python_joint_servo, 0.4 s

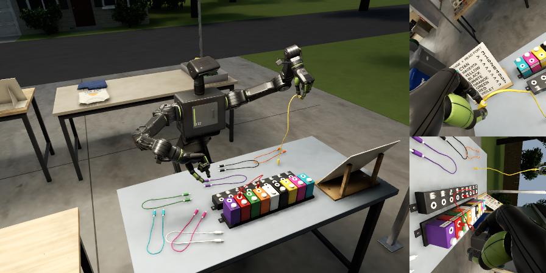R joints 92 41 -69 53 126 -81 -118, 634 -230 224, 61 32 -72, -46 89 0, 12, tips 15 28 124, 15 66 125, 7 43 74, -10 40 66, -22 39 59. L joints 127 57 -76 81 83 -107 26, 466 381 416, 0 4 -100, -99 -10 0, 2, tips 15 -34 124, 16 -57 126, 6 -44 64, -10 -42 57, -21 -41 52. Torso joints 357. Base. Camera 1495 -566 935, -81 32 -49, 39 92 -4
right.servo_j([1.600, 0.714, -1.209, 0.927, 2.201, -1.411, -2.064])
right.gripper.move(0.012)
right.move_thumb(0.015, 0.028, 0.124)
right.move_index(0.015, 0.066, 0.125)
right.move_middle(0.007, 0.043, 0.074)
right.move_ring(-0.010, 0.040, 0.066)
right.move_little(-0.022, 0.039, 0.059)
left.servo_j([2.222, 0.990, -1.321, 1.411, 1.446, -1.862, 0.455])
left.gripper.move(0.002)
left.move_thumb(0.015, -0.034, 0.124)
left.move_index(0.016, -0.057, 0.126)
left.move_middle(0.006, -0.044, 0.064)
left.move_ring(-0.010, -0.042, 0.057)
left.move_little(-0.021, -0.041, 0.052)
torso.move(0.357)
base.move(0.000, 0.000, 0.000)

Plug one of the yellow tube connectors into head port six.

right.servo_j([1.599, 0.715, -1.209, 0.930, 2.200, -1.410, -2.063])
right.gripper.move(0.011)
right.move_thumb(0.016, 0.028, 0.124)
right.move_little(-0.021, 0.039, 0.058)
left.servo_j([2.287, 0.976, -1.216, 1.134, 1.530, -1.919, 0.373])
left.gripper.move(0.000)
left.move_thumb(0.016, -0.042, 0.122)
left.move_index(0.017, -0.050, 0.124)
left.move_middle(0.006, -0.045, 0.063)
